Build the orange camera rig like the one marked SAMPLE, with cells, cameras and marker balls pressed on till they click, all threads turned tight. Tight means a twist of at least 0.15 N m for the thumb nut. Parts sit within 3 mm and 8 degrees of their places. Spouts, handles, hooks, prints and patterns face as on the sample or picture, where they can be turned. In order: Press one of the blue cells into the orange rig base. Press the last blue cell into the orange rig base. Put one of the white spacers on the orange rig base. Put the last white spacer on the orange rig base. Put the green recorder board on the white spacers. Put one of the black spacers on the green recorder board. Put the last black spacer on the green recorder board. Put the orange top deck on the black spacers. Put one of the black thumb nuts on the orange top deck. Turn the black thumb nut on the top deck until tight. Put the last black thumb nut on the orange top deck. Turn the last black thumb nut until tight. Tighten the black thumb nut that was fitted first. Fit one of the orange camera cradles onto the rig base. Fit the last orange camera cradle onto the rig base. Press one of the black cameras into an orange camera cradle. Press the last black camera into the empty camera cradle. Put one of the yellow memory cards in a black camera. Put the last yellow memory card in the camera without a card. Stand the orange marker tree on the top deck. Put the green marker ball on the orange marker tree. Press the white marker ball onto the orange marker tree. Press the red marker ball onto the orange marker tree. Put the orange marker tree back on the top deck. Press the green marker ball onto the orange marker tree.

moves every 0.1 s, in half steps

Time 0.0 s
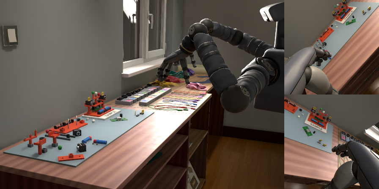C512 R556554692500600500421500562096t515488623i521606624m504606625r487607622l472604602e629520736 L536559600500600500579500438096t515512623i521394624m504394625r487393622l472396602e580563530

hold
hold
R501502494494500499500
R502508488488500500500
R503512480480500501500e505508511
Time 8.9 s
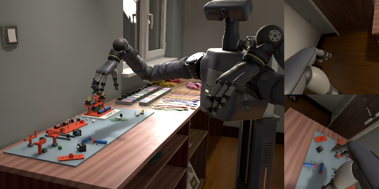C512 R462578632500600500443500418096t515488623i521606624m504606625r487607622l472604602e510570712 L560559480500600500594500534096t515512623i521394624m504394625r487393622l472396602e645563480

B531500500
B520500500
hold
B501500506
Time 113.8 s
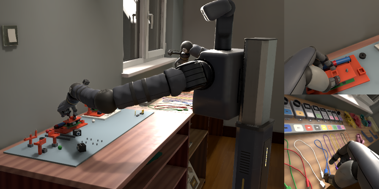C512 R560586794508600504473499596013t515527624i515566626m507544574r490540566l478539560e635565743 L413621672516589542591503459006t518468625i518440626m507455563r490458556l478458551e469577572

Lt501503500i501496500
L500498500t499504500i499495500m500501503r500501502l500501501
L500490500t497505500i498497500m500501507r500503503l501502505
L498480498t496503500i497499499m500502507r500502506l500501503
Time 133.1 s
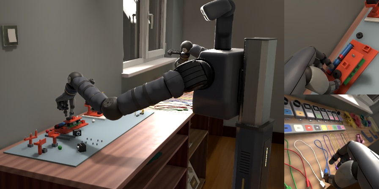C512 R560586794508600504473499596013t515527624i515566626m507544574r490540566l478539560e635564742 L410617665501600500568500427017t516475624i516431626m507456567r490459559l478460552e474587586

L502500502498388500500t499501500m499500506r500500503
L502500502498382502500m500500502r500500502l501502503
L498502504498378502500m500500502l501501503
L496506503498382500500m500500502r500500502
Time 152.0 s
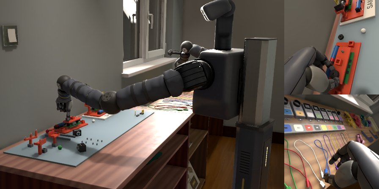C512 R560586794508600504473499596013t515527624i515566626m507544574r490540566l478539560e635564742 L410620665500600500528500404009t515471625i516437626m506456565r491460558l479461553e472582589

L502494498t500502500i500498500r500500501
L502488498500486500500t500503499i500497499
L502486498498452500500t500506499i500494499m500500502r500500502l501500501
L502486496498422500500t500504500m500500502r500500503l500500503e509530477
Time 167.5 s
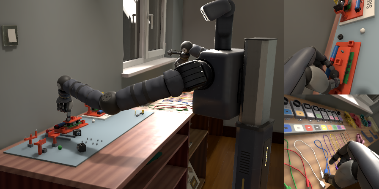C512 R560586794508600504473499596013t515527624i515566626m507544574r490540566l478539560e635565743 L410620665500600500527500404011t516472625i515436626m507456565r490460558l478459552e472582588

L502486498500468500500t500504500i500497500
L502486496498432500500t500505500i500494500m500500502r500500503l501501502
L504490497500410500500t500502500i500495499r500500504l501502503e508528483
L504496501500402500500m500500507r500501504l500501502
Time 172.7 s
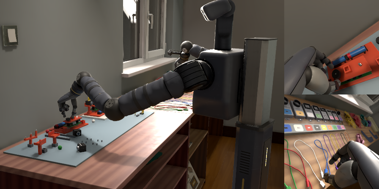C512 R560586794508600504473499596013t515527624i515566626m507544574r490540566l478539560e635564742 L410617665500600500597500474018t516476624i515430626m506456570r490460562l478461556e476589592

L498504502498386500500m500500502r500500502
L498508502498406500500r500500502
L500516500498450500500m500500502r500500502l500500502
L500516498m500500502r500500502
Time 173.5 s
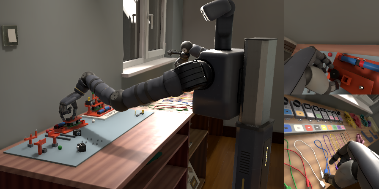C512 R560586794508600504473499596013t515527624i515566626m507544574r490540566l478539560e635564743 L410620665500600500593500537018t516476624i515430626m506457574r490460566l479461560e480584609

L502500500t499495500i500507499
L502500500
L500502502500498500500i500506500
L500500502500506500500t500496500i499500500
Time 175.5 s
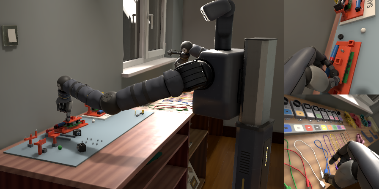C512 R560586794508600504473499596013t515527624i515566626m507544574r490540566l478539560e635565743 L410621665500600500528500404007t517468624i515436625m507456564r490459557l478459552e472582589

L500498502
hold
Lm500499499r500498499l500499499
hold
Lt500484495i503516495
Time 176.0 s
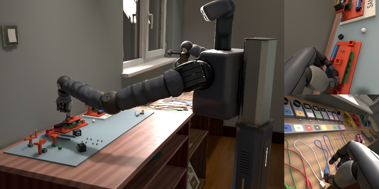C512 R560586794508600504473499596013t515527624i515566626m507544574r490540566l478539560e635565743 L409621665500600500528500404008t516468625i515436625m507455563r490457556l478458551e472582590

L500498502t500493498i501507498r500501500
L499496504t500501500i500499500m500501501l500501501
L499494504t500502500i500498500
L502490502500498500500t500503500i500497500
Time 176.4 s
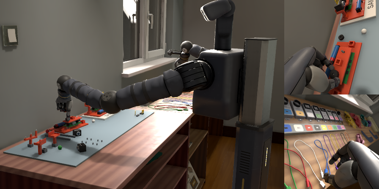C512 R560586794508600504473499596013t515527624i515566626m507544574r490540566l478539560e635565743 L409620666500600500528500404011t516471625i515435626m507455563r490458556l478459551e472582590

L502488498500470500500t500503500i500496500
L502486496498434500500t500505500i500496500m500501504r500501502l501501502
L502490496498412500500m500500506r500501506l501502503e511530481
L502494498500402500500t499503500m500500506r500501505l501501505
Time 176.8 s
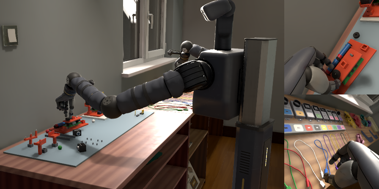C512 R560586794508600504473499596013t515527624i515566626m507544574r490540566l478539560e635565743 L410617666500600499563499422017t516476625i515430626m507456567r490459558l478460553e473586586

L502498502502398500500m499500506
L500500502500392500500m499501505r500500502l500500502
L500502502500388500500r500500502l500500502
L500504502498386500500m500500502r500500502
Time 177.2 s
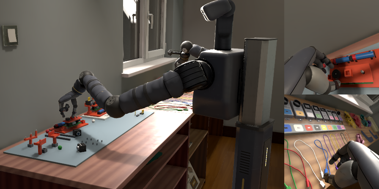C512 R560586794508600504473499596013t515527624i515566626m507544574r490540566l478539560e635565743 L410617666500600501600500499018t515477625i515430626m506457573r490459563l478461557e476588596

L500508502498396500500r500500502
L500514500498436500500r500500502l501500502
L500516498498476500500r500500502
L501512496r500500502
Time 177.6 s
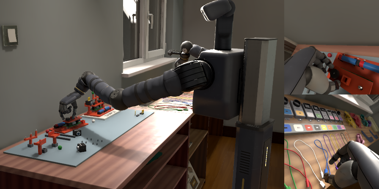C512 R560586794508600504473499596013t515527624i515566626m507544574r490540566l478539560e635565743 L409620666500600500593500537019t515477625i515430626m506457574r490459565l479461559e479583609

hold
hold
Lt500497500i500502500
L500500502t500493500i500506500
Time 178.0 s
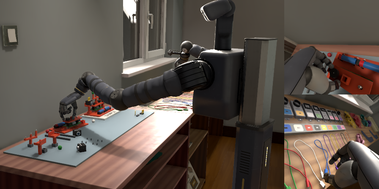C512 R560586794508600504473499596013t515527624i515566626m507544574r490540566l478539560e635565743 L410620666500600500593500537017t515475625i515430626m506457574r490460566l479461559e480583609

L498500502
Lt500494500i500506500
L500500500500508500500t500495500i500501500
L502502500500546500500t500494499
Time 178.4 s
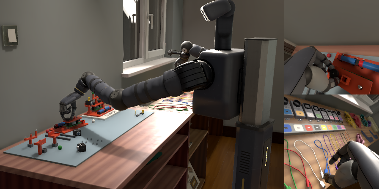C512 R560586794508600504473499596013t515527624i515566626m507544574r490540566l478539560e635565743 L409620666500600500595500532009t515469625i515433626m506457574r490460566l479461560e479583609

L502504498500588500500t501494498i501509498r500500499e480536409
L503506494500610500500t501488496i502518495m500500497r500500497l500500497
L501506494500614500500t500483494i503524492
L501506494500610498500t497483494i504522492m500500497r500500497
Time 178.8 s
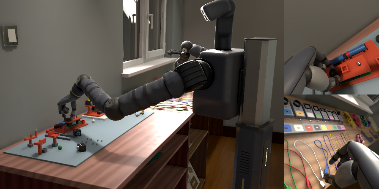C512 R560586794508600504473499596013t515527624i515566626m507544574r490540566l478539560e635564742 L410621666499600499589500455006t519467624i515435626m506457571r490460563l479460557e476589591

L501506496500606498500m500500497r500500497l501499498
L501506496502602498500t495483494i504521493m500500497l501499498e483474476
L501504496502596498500m500500497r500500497l501499498
L500504498502578498500t494484494m500500497r500500497l500500498
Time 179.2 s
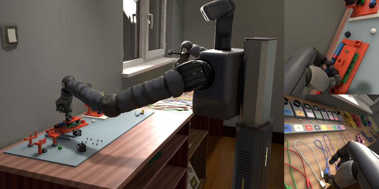C512 R560586794508600504473499596013t515527624i515566626m507544574r490540566l478539560e635564742 L409621665499600500546500411006t521467624i515435626m506456568r490460561l479459555e472584586

L502504502500544500500
L502504500500516500500t492484494m500500497r500499497l500500498
L502504500
Lt491483494m500500497l500499498
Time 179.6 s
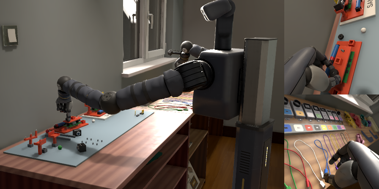C512 R560586794508600504473499596013t515527624i515566626m507544574r490540566l478539560e635564743 L409621665499600501527501404006t521467624i515436626m506456565r490459557l479459552e472582589

L502502500t494490497i502513496m500500499l500500499
L501500504498500498500t499498500i500502500m500500501r500500501l500500501
L499496506t500501500i500499500
L499492504t500502500i500497500
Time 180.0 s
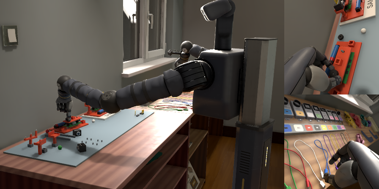C512 R560586794508600504473499596013t515527624i515566626m507544574r490540566l478539560e635564743 L409620666500600500527500404009t521470625i515435626m506456565r491459558l478459553e472581590

L500488502500486500500t499503500i500496500
L502484500500450500500t499505500i500495500m500500502r500501501l500501501e513536490
L502484498500418500500t496505500m500501503r500501504l500500502e521552491
L502490498500402500500t496504500m500502504l500500502e520542501
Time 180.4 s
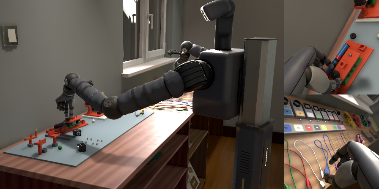C512 R560586794508600504473499596013t515527624i515566626m507544574r490540566l478539560e635564742 L410617666500600500564500423016t519475625i515430626m506457568r491460560l478460554e474587588

L500496500500396500500t496502500m500500506r500501503l500500502
L498504502500396500500i500501500m500499505r500500502
L498508502500404502500r500500502l500500502
L498512502498440502500t499500500m500499502r500500502
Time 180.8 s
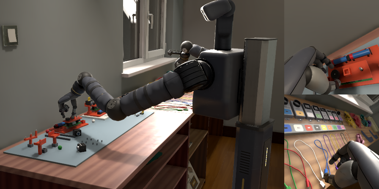C512 R560586794508600504473499596013t515527624i515566626m507544574r490540566l478539560e635565743 L410618666500600501598500482018t516476625i515430626m507457573r491460563l478460556e477590595

L500516500r500500502l500500502
L500512498r499500502l501501503
hold
Ll500501501
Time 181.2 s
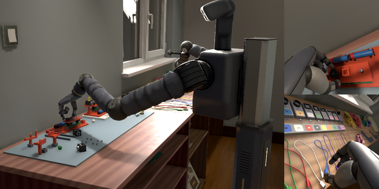C512 R560586794508600504473499596013t515527624i515566626m507544574r490540566l478539560e635565743 L409620666500600500599500486018t515476625i515430626m507456574r490460565l479461559e478591597

hold
Lt500494500i500507500
Ll501500500
L498500500t499494500i500507500
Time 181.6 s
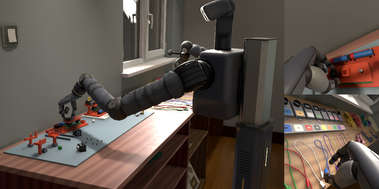C512 R560586794508600504473499596013t515527624i515566626m507544574r490540566l478539560e635565743 L409620666500600499599500486012t515472625i515434626m507456574r490460566l478461559e478591597

Lt500495499i500502499
L500500500500508500500t500498499i501505499
L502502496500542500500t501490497i502512497m500500499r500499499l500500499
L502502496500576500500t502484495i503519494m500500497r500500497l500500497
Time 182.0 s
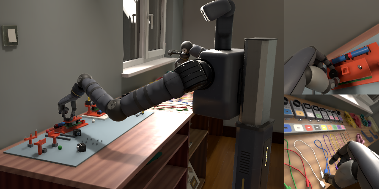C512 R560586794508600504473499596013t515527624i515566626m507544574r490540566l478539560e635565743 L409621666500600499594500466008t516469624i515436626m507456573r490460565l479461559e478591595

L503504494502592500500t501482494i503522492l501500497
L502504496502596498500m500500497r500500497
L502504498500596498500t496484495m500500497r500500497l501499498
L502504500500588500500t493485495m500500497l500500498
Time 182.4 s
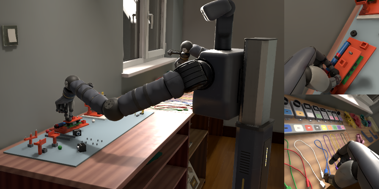C512 R560586794508600504473499596013t515527624i515566626m507544574r490540566l478539560e635565743 L409621665499600499552500414006t522467624i515436626m507456569r490460561l479460555e475589588

L502504500502554500500t492485495m500500497r500500497l500500498
L504504501502522498500t491485495m500500497r500499497l500500498
L504504499500506498500
Lt490485495m500500497r500499498l500499498
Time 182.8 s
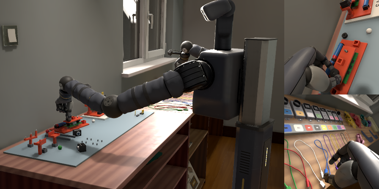C512 R560586794508600504473499596013t515527624i515566626m507544574r490540566l478539560e635565743 L409621665499600501537501407006t522467624i515437626m507456566r490459558l478460553e474586589

L502504500t494490497i503515495m500500498
L502500500500500500500t498497499i501505499m500500501r500500501l500500501
L502500502t500501500i500499500
L500500502t500502500i500498500
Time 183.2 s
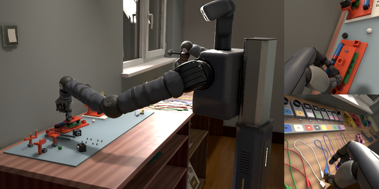C512 R560586794508600504473499596013t515527624i515566626m507544574r490540566l478539560e635565743 L409621666499600501538501407008t523469624i515435626m507456566r490459559l478460554e474586589

Lt499503500i500497500
Lt499504500i500495500
L500498500t495506500m500500502r500500502l500500502
L500488498t494504500i500498499m499499503l500500503
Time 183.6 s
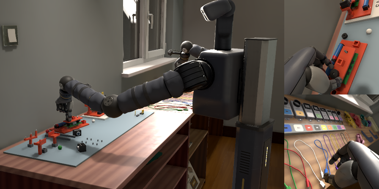C512 R560586794508600504473499596013t515527624i515566626m507544574r490540566l478539560e635565743 L409621666499600501537501407015t522473624i515431626m507456567r490459560l478460554e474586590

L500474498t494502500m499499504l500500503
L500454500m500500502r500500502
L500438500i500501500m500500502r500500502l501500502
L500432500t499500500m500500502r500500502
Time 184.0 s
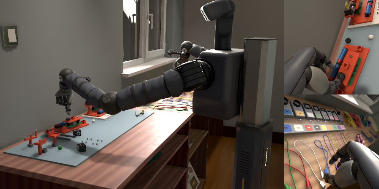C512 R560586794508600504473499596013t515527624i515566626m507544574r490540566l478539560e635565743 L409610666499600501537501407017t516475624i515431625m506456571r490460563l478460558e472583590

L500440498r500500502
L500462500m500500502r500500502l500501501
Lr500500502
Lr500500502
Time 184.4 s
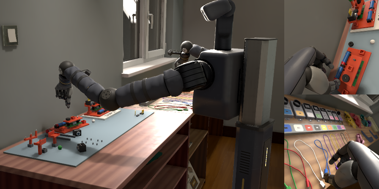C512 R560586794508600504473499596013t515527624i515566626m507544574r490540566l478539560e635565743 L409603666499600501537501407017t516475624i515431625m506456573r490460565l478461559e471579590

Lm500501501l501500501
hold
Lm500501501
L500500498
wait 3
B500500494
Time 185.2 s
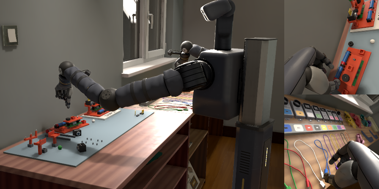C512 R560586794508600504473499596013t515527624i515566626m507544574r490540566l478539560e635565743 L409604666499600501537501407016t515475624i515431625m506457574r490460566l479461560e471579590

B500500479
R502500500 L502500502 B500500460
R506502503 B500500448
R508502503 L505498507 B500500448
